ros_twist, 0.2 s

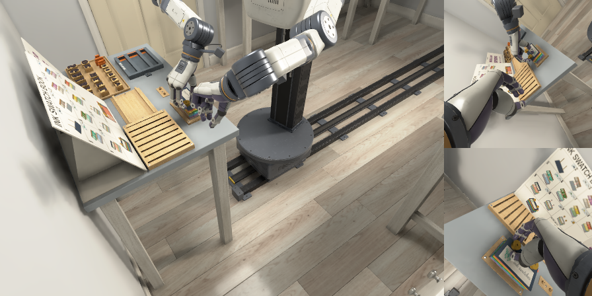R 615 54 869, -1 -1 -100, 100 3 -1, 27, tips 15 26 124, 24 68 125, 6 68 126, -10 41 64, -22 40 59. L 710 276 977, 27 -17 -95, 23 97 -11, 13, tips 15 -33 125, 24 -60 125, 7 -61 126, -10 -40 66, -21 -39 60. Base. Camera 1077 716 1467, -46 -51 -72, -69 72 -6

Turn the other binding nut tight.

right_twist: {linear: {x: -0.005, y: -0.003, z: -0.002}, angular: {x: -0.02, y: 0.00, z: 1.88}}
right_gripper: {position: 0.027}
right_thumb: {thumb_x: 0.000, thumb_y: 0.000, thumb_z: 0.000}
right_index: {index_x: 0.000, index_y: 0.000, index_z: 0.000}
right_middle: {middle_x: 0.000, middle_y: 0.000, middle_z: 0.000}
right_ring: {ring_x: 0.000, ring_y: -0.005, ring_z: 0.003}
right_little: {little_x: -0.003, little_y: -0.005, little_z: 0.006}
left_twist: {linear: {x: 0.000, y: 0.000, z: 0.000}, angular: {x: 0.00, y: 0.00, z: 0.00}}
left_gripper: {position: 0.014}
left_thumb: {thumb_x: 0.000, thumb_y: 0.000, thumb_z: 0.000}
left_index: {index_x: 0.000, index_y: 0.000, index_z: 0.000}
left_middle: {middle_x: 0.000, middle_y: 0.000, middle_z: 0.000}
left_ring: {ring_x: 0.000, ring_y: 0.000, ring_z: 0.000}
left_little: {little_x: 0.000, little_y: 0.000, little_z: 0.000}
cmd_vel: {linear: {x: 0.000, y: 0.000}, angular: {z: 0.00}}
